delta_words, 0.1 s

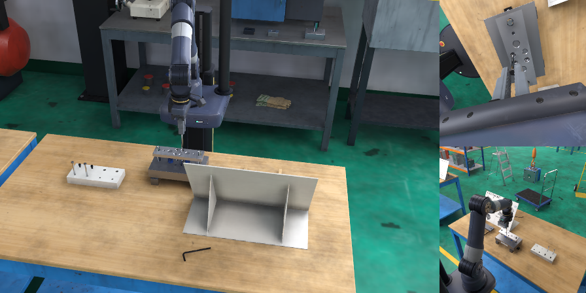R -122 941 1498, 0 100 1, -17 1 -99, 10. Base. Camera 1969, 1 56 83, 100 -2 0

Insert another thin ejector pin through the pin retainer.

R down 11 tipaway 0 close 10
